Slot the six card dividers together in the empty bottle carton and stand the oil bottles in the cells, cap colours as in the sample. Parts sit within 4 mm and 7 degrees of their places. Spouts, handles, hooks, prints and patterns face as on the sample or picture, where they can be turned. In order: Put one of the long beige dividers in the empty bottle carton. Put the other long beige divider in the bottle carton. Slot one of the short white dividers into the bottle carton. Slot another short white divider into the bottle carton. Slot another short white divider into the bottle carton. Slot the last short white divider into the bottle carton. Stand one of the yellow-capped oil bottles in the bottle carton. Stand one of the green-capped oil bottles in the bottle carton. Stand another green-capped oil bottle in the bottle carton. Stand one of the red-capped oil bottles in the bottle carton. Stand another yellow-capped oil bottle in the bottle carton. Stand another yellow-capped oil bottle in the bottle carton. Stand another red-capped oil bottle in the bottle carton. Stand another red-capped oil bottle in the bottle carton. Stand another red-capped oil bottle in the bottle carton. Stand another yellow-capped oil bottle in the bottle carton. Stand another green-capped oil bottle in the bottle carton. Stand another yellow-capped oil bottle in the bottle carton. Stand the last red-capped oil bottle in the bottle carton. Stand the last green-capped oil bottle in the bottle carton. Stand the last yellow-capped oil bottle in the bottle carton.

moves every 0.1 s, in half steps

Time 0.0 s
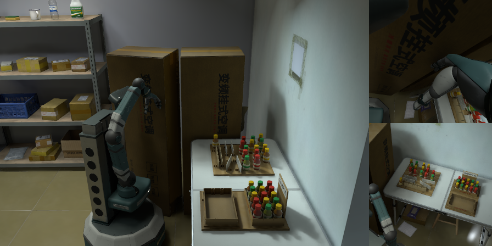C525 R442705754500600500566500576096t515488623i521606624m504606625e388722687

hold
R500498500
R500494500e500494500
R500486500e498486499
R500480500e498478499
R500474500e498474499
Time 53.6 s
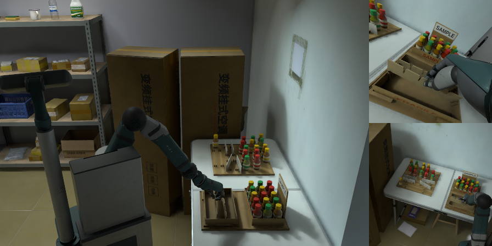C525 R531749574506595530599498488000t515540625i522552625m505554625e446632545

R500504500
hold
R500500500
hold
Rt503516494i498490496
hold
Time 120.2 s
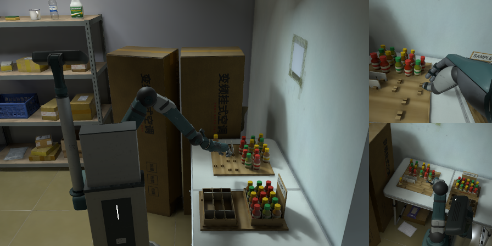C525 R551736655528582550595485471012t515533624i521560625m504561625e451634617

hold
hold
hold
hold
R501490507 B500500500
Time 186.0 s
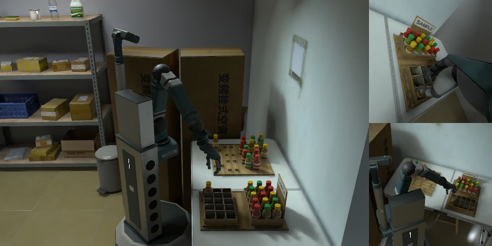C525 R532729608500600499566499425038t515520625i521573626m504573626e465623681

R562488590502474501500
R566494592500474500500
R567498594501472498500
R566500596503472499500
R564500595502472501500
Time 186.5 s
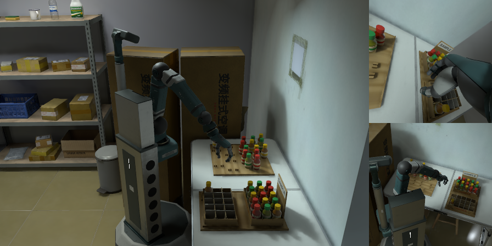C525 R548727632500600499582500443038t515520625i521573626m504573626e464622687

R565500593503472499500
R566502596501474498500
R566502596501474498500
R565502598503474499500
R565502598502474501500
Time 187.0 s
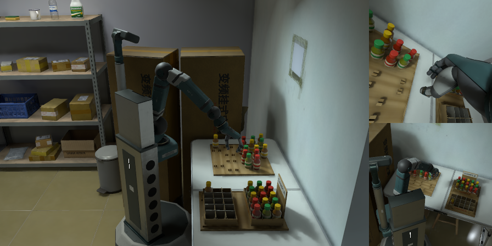C525 R564727656500600499594500466038t515520625i521573626m504573626e469623688

R565502598500474500500
R564504595501476498500
R563508597501478498500
R562512594501478498500
R557520587501480498500
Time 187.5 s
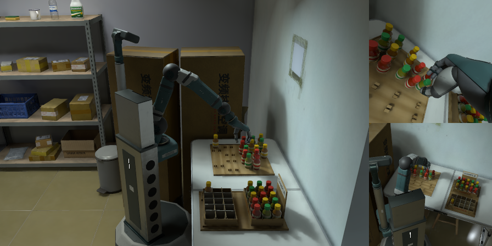C525 R581728680500600499599500488038t515520625i521573626m504573626e480625690

R550530578502484501500
R537538559502488501500
R523542537
R510534518501498498500
R503524508
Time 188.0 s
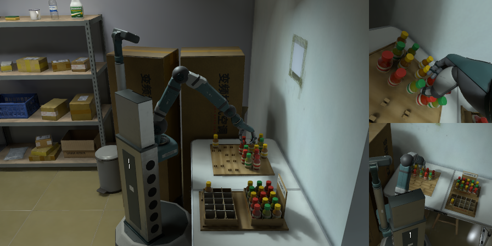C525 R589737693500600500600500497038t515520625i521573626m504573626e492630692

R498512504
R499504502
hold
hold
R500506500
R500516500
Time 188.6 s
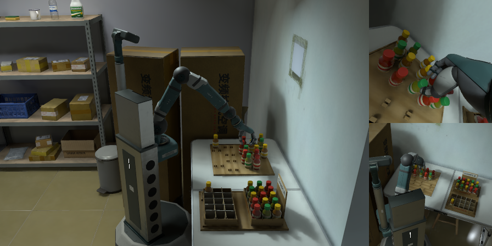C525 R589739694500600500600500497038t515520625i521573626m504573626e493630692

R500522500
R500524500
R500520500
R500514500
hold
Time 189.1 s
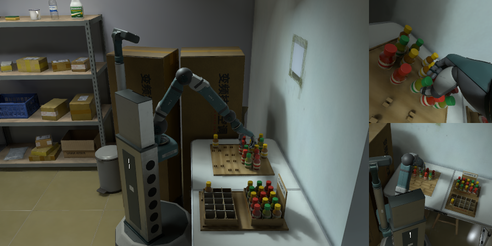C525 R589745694500600500600500497038t515520625i521573626m504573626e496632692

R500502500
hold
hold
Rt500507500i500494500m500494500
hold
Rt500507500i500494500m500494500
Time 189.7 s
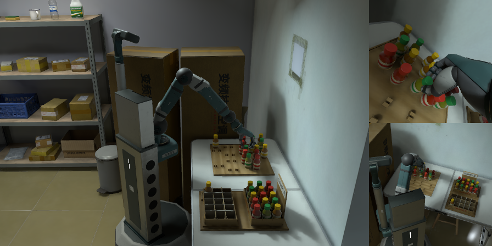C525 R589745694500600500600500497027t515526625i521568626m504568626e496632692

Rt500506500i500494500m500494500
Rt500505500i500494500m500494500
Rt500505500i500494500m500494500
Rt500500499i500499499m500494499
Rt500505499i500496499m501499499
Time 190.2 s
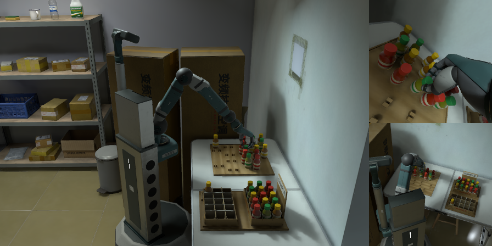C525 R589745694500600500600500497020t515527625i521564626m503562626e496632692

Rt501510497i499494498m501498498
Rt501513497
R499498502t501510498
R499488502
R500470500
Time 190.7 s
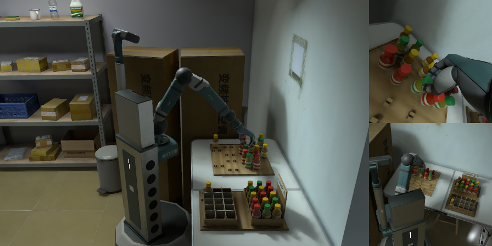C525 R589743694500600500600500497019t515529625i521564626m504563625e496632692

R500444500t501510497
R500422500i500493498
R500412500t501511497m500497499
R499414497t501512497i500492498m500496499
R493430486500502500500
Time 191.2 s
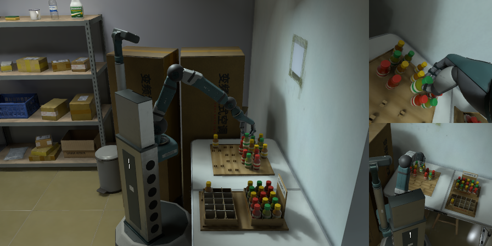C525 R589722693500600500600500497019t515529624i521564626m504563625e484627692

R485452471500506500500
R472474450500512500500
R462490430500516500500
R451496414500520500500
R447498403500522500500
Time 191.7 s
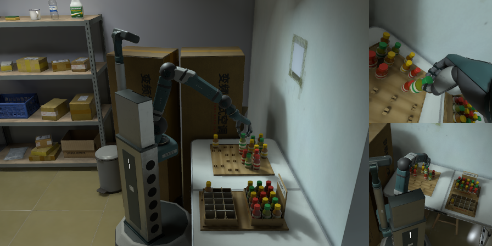C525 R579717676501600500599499483019t515530624i521564626m504563626e474624690

R447500399499524502500
R445500398499524502500
R443500397500526500500
R443500397500526500500
R444500396499526502500
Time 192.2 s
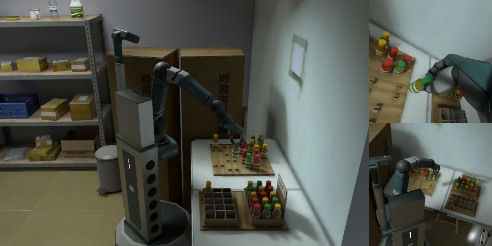C525 R565717650500600501592500460019t515530624i521564626m504563626e466622688

R444500396499526502500
R442500395498528499500
R442500395498528499500
R442502396499526502500
R442504396499526502500
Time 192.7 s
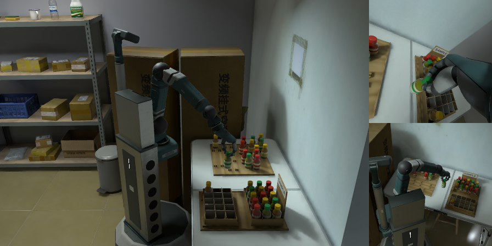C525 R551718623500600501578500438018t515530624i521564626m504563626e465622686

R442506395499526502500
R442510396497526501500
R446520405498522499500
R451530419497520501500
R464538440499514502500
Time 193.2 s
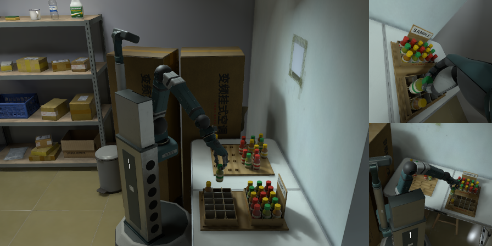C525 R538723600500600500564500423018t515530624i521564626m504563626e468624678

R477542463499508502500
R489536482
R494524493
R496512498
hold
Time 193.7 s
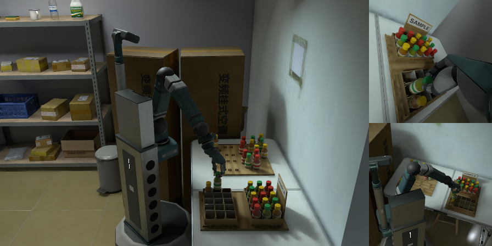C525 R536730596500600500562500422018t515530624i521564626m504563626e471626673

R500500500
hold
R500500500
R500504500499502497500
R500510500
R500514500499502497500
R500516500
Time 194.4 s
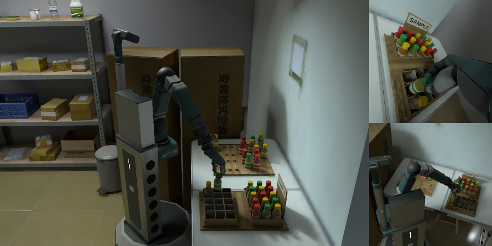C525 R536732596501600499561499421018t515530624i521564626m504563626e472626672

R500524500
R500532500
R500540500
R499544502
R500534500498500499500
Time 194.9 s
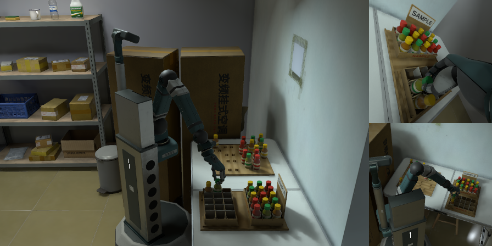C525 R536741596502600499561499421018t515530624i521564626m504563626e475628667

R500522500
hold
R500502500
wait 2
Rt501506499i500496499m500498499
Rt499500500i500499500m500499500
Rt500498500i500502500m500502500
Rt500496500i500505500m500505500
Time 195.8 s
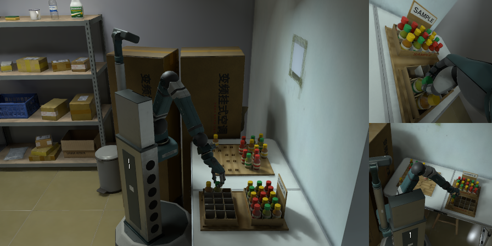C525 R536744596502600499561498421021t515528625i522565626m504563626e477629665

R500502500t500491499i500510499m500510499
Rm500510500
Rt500495500i499505500m500506500
Rt500499500i499501500
R500492500
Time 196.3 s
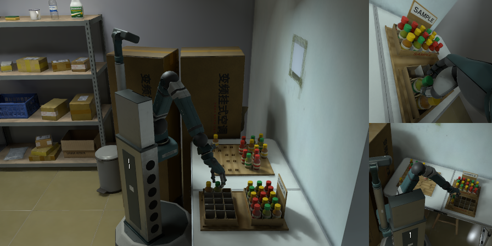C525 R536744596502600499561498421039t515520624i521574626m504573625e477629665

R500480500i500499500
R502464505
R507448514500498500500
R516444532500492500500
R531450553500486500500
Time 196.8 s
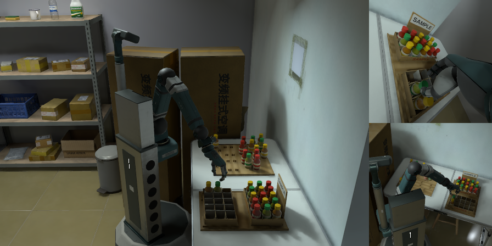C525 R538734599502600499563497422038t515520624i521573626m504573625e472626672

R543460575502482501500
R550474589502478501500
R555484597500474500500
R558492599500472500500
R557498601502472501500
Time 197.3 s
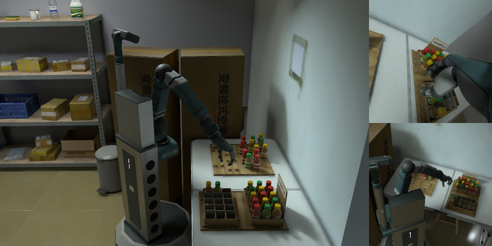C525 R550727623502600499578498438038t515520624i521573626m504573625e468623682

R559498602502472501500
R560500604502472501500
R560502604503472499500
R558502604503474499500
R558500605503474499500
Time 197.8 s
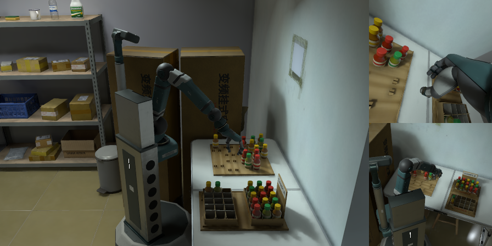C525 R565727649501600500592499460038t515520624i521573626m504573625e471623686

R559500606500472500500
R559502606500472500500
R558502605502474501500
R558500605503476499500
R558500605501476498500
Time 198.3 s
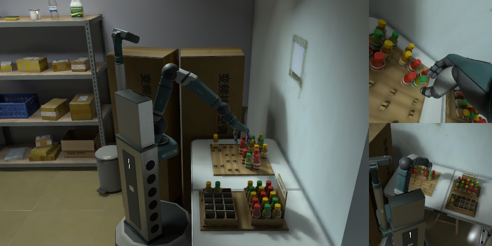C525 R580727676500600500599500484038t515520624i521573626m504573625e478625689

R558502605500476500500
R556502604502478501500
R556502604503480499500
R556504604501480498500
R556510604500480500500
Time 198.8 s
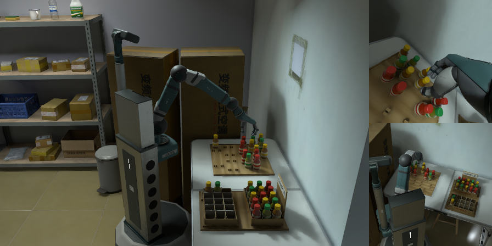C525 R594727703500600500600500505038t515520624i521573626m504573625e490629694

R554518599500482500500
R550524593501484498500
R539532577501488498500
R527542552501492498500
R515540529
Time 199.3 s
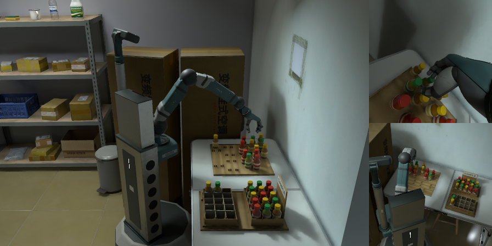C525 R606734724500600500598500518038t515520624i521573626m504573625e503637702

R505530513
R500518504500500500500
R499508502
hold
hold
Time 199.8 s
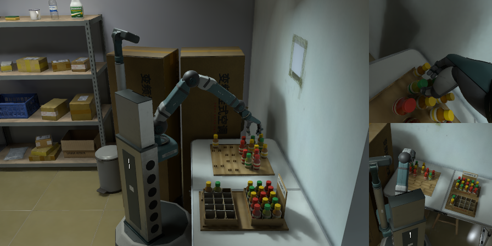C525 R606739726500600500598500519038t515520624i521573626m504573625e506639703

hold
R500508500
R498516499
R500522500
R500524500
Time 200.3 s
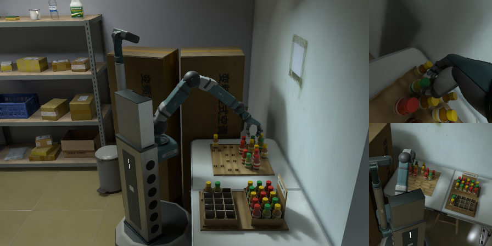C525 R606742726500600500598500519038t515520624i521573626m504573625e507640703

R500520500
R500514500
hold
hold
hold
Rt500504500i500495500m500495500
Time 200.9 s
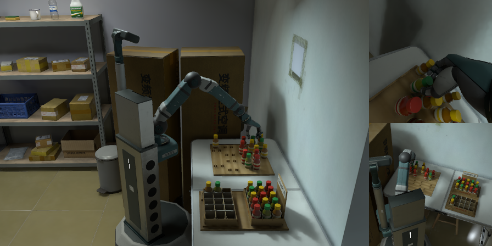C525 R606745726500600500598500519037t515520624i521573626m504573625e508641703

hold
Rt500504500i500494500m500494500
Rt500504500i500494500m500494500
Ri500494500m500494500
Rt500504500i500494500m500494500
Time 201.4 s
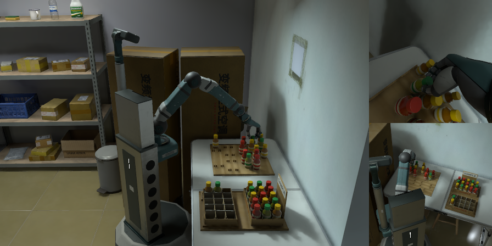C525 R606745726500600500598500519023t515526624i521564626m504564626e508641703

Rt500504500i500494500m500494500
Rt500499500i500499500m500494500
Rt500502499i500497499m500499499
Rt500507498i500495498m500499498
Rt501510498i500494498m500500499
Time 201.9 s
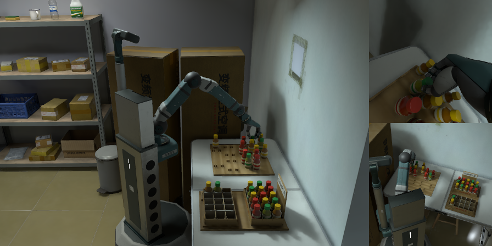C525 R606745726500600500598500519020t515526624i521561626m504561625e508641703

Rm500499499
R500494500
R500482500m500497499
R500460500
R500434500
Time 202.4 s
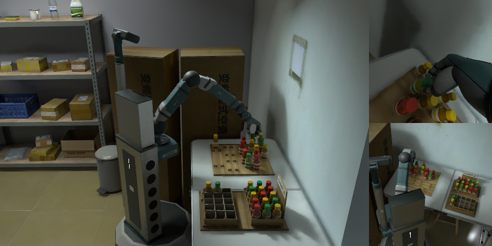C525 R606739726500600500598500519019t515527624i521562626m504561625e506639703

R500418500t501509498i499494498
R500412500t501510498i499493498
R496422494t501511498
R490438484500502500500
R479460469500506500500
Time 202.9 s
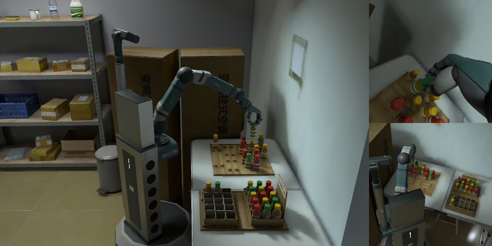C525 R605719723500600500598500518019t515527624i521562626m504561625e497633701

R469478448500508500500i500492498
R459490431500512500500
R452496417500516500500
R447498408499518502500
R446500405499518502500
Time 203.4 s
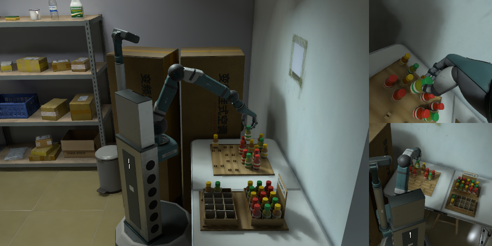C525 R592717703500600500600500504019t515527624i522562626m504561625e485627695

R446500405499520502500
R447500403500520500500
R445500403499520502500
R444500402499522502500
R445500403500522500500
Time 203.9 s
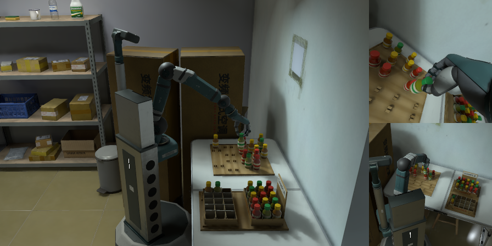C525 R578718678500600501599500484019t515527624i522562626m504561625e473623691

R445498403498524499500
R444498400499524502500
R444500400499524502500
R444500400499526502500
R444500400499526502500
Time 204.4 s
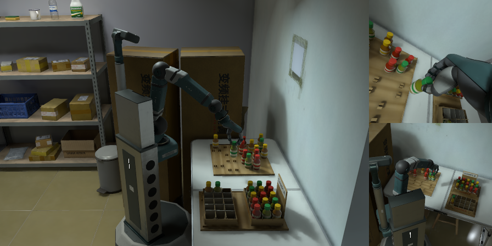C525 R563717652500600501592500461019t515527624i522562626m504561625e464622689

R443500399499526502500
R442498401498526499500
R442498401498528499500
R442500401499528502500
R443500399499526502500
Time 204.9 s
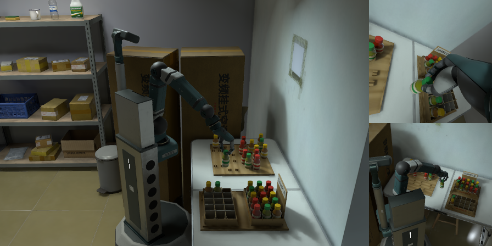C525 R549717627500600501579500439019t515527624i522562626m504561625e462622688

R443500399499526502500
R440500400499526502500
R440498400498526499500
R440500400498524499500
R441500403499524502500
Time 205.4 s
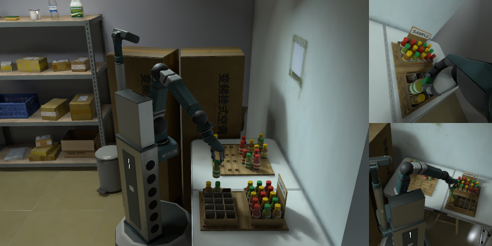C525 R534717601500600500562500422019t515527624i522562626m504561625e464623683

R445500409499522502500
R452502421497518501500
R462510439497512501500
R474522460498508499500
R486534478500506500500
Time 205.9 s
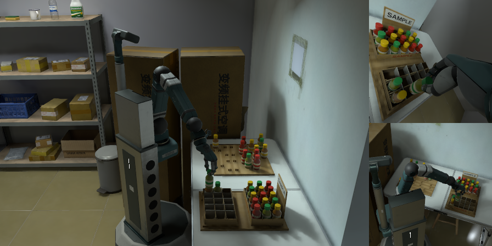C525 R525721586500600500552500414019t515527624i522562626m504561625e466624674

R492548490
R497546497
R498532499
R500516500
hold
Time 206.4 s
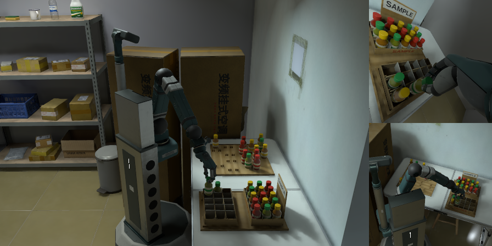C525 R524730585500600500551500414019t515527624i522562626m504561625e469626669

R500500500
hold
hold
R501504498
R501508498
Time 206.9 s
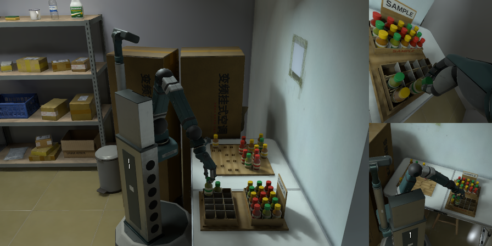C525 R524731585500600500551500414019t515527624i522562626m504561625e469626669

R501512498498500499500
R501516498
R502526501
R502536501
R500542500
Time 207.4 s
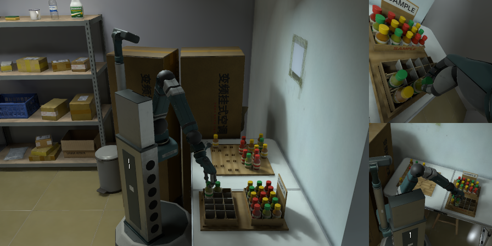C525 R525738584500600500551499414019t515527624i522562626m504561625e471628666

R500544500500502500500
R500534500
R500520500500500500500
R500508500
R500502500
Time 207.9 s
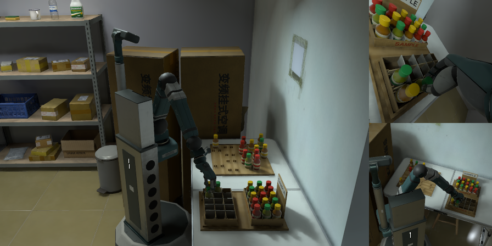C525 R525744584501600500551499414019t515527624i522562626m504561625e474630661

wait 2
Rt501505499i499496499m500499500
Rt501500500i500499500m500499500
Rt500498500i500502500m500502500
R500502500t500496500i500504500m500504500
Rt500491499i500513499m500512499
Rt500492500m500511500
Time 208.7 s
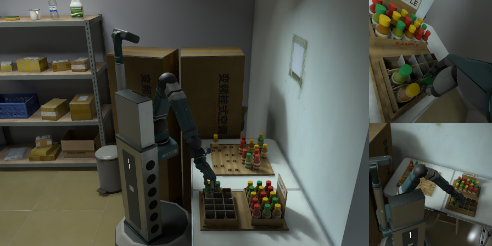C525 R525744584501600500551499414028t515523624i521566626m504566625e474630661

Rt500497500i500507500m500507500
Rt500501500i500501500
R500492500
R500482500
R501466503m501500500
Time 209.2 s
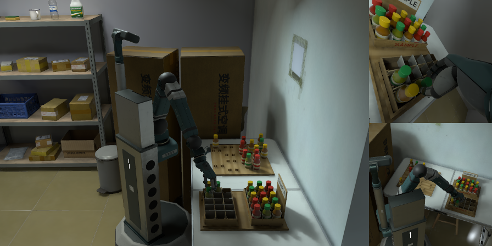C525 R525743584501600500551499414038t515520624i521573626m503573625e474629662

R505452509500498500500
R515446525500494500500
R529450546500488500500
R542460563500484500500
R553470577500480500500
